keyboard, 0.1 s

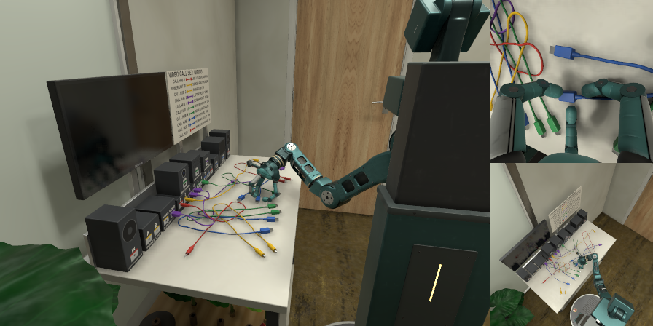R 44 528 995, -40 86 -31, 68 51 53, 34, tips 0 -24 136, 22 13 136, -23 13 136. Base. Camera 535, 0 35 94, 100 1 0

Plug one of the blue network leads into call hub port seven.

> d1 r3
